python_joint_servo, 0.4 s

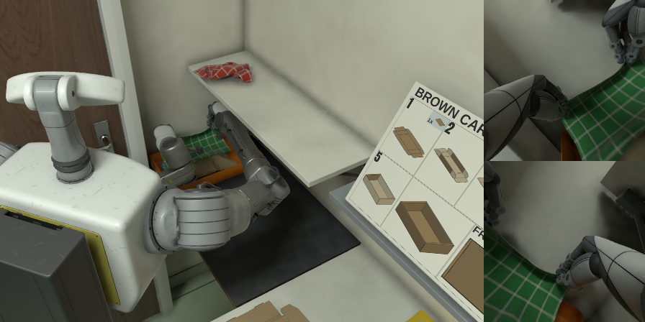R joints 55 16 -42 63 69 -28 -24, 828 67 119, 32 43 -84, 50 68 54, 0, tips 17 40 136, 25 54 136, 6 53 136, -11 51 132. L joints 26 6 -35 90 -48 -93 75, 671 174 107, 38 35 -85, -63 -57 -52, 0, tips 19 -54 133, 25 -69 135, 7 -68 135, -11 -64 132. Torso joints 737. Base. Camera -462 -523 1108, 72 27 -64, 34 -94 -1
right.servo_j([0.954, 0.271, -0.735, 1.101, 1.211, -0.487, -0.419])
right.gripper.move(0.000)
right.move_thumb(0.017, 0.040, 0.136)
right.move_index(0.025, 0.054, 0.136)
right.move_middle(0.006, 0.053, 0.136)
right.move_ring(-0.011, 0.051, 0.132)
left.servo_j([0.446, 0.098, -0.618, 1.565, -0.845, -1.619, 1.303])
left.gripper.move(0.000)
left.move_thumb(0.019, -0.054, 0.133)
left.move_index(0.025, -0.069, 0.135)
left.move_middle(0.007, -0.068, 0.135)
left.move_ring(-0.011, -0.064, 0.132)
torso.move(0.737)
base.move(0.000, 0.000, 0.000)

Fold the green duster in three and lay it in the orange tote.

right.servo_j([0.968, 0.263, -0.737, 1.078, 1.226, -0.490, -0.432])
right.move_thumb(0.019, 0.059, 0.129)
right.move_index(0.022, 0.044, 0.132)
right.move_middle(0.006, 0.047, 0.133)
left.servo_j([0.456, 0.115, -0.630, 1.571, -0.817, -1.633, 1.313])
left.move_thumb(0.019, -0.057, 0.132)
left.move_index(0.024, -0.066, 0.134)
